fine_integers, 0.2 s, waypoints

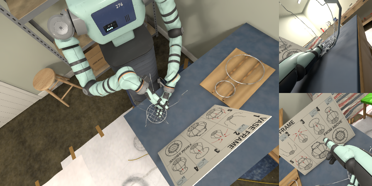R 481 62 1065, 14 91 -40, 74 -36 -56, 0, tips 54 80 67, 20 67 88, 4 71 93. L 438 31 777, 24 -34 -91, -68 61 -41, 25, tips 47 -87 62, 23 -121 81, 4 -129 86. Base. Camera 663 -32 1652, -40 -3 -92, 40 89 -20
48100,6216,106514,-19029,-7542,-6779,0,5435,8046,6743,1954,6742,8782,384,7068,9289,43772,3126,77717,-11991,27422,-6402,2486,4659,-8718,6221,2265,-12059,8094,370,-12870,8566,0,0,0

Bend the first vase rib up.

43823,8211,106229,-18265,-8215,-6608,0,5437,8046,6748,1948,6811,8774,437,7033,9339,43656,3226,77254,-12082,27574,-6131,975,4661,-8712,6228,2157,-11680,8491,262,-12124,9328,-1,-5,-1
